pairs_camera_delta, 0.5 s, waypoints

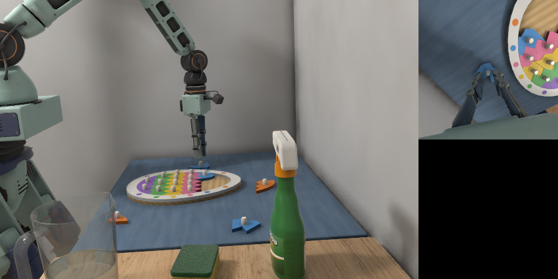R -29 36 1330, 6 98 21, -32 21 -92, 25. Base. Camera 373, -6 -98 -21

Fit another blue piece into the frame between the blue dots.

position x=+1 y=+23 z=+7 rotation rx=+0.6 ry=+0.3 rz=-0.4 | base forward=+0 left=+0 turn_left=+0.0
